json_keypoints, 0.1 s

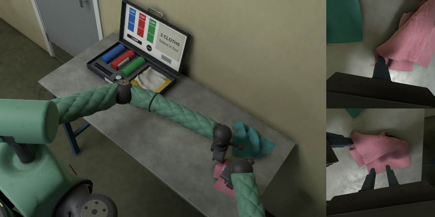R 612 -470 60, 16 10 -98, 10 -99 -8, 30. L 706 -369 15, 4 -17 -99, -97 -26 0, 0. Base. Camera -34 -569 1317, 49 37 -79, 64 -77 3
{"right": {"points": [593.0, -481.6, 177.9, 609.5, -445.5, 62.0, 614.6, -494.8, 58.0]}, "left": {"points": [700.6, -349.0, 133.0, 696.1, -371.4, 14.7, 715.4, -366.2, 14.7]}, "base": [0.0, 0.0, 0.000]}

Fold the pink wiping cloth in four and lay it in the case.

{"right": {"points": [580.3, -460.5, 173.6, 600.8, -428.4, 57.1, 606.9, -477.7, 55.2]}, "left": {"points": [700.1, -349.0, 130.1, 693.7, -371.8, 11.9, 717.0, -365.6, 11.9]}}
